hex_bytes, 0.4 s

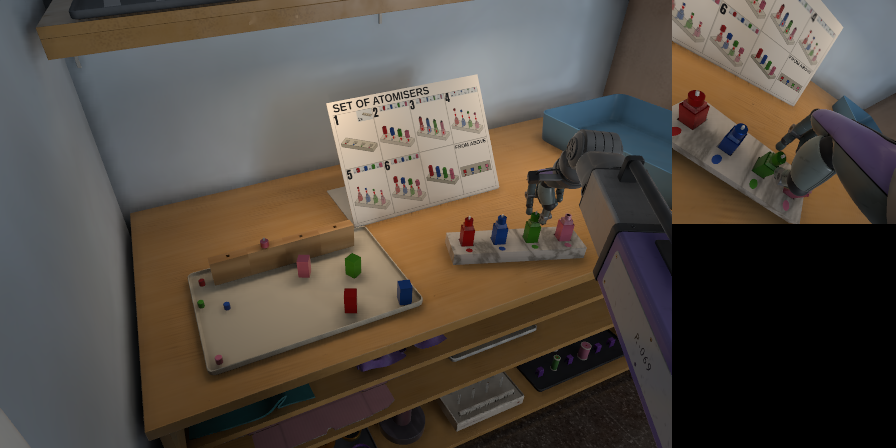R 393 572 824, 0 100 1, -3 -1 100, 6, tips 7 31 122, 23 66 123, 6 38 89, -9 32 81, -18 33 72. Base. Camera 1466, -3 57 82, 100 5 0

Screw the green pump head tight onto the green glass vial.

800800800800800800FFF82F8747F77DD7907F0800800800800800800800800800800800800
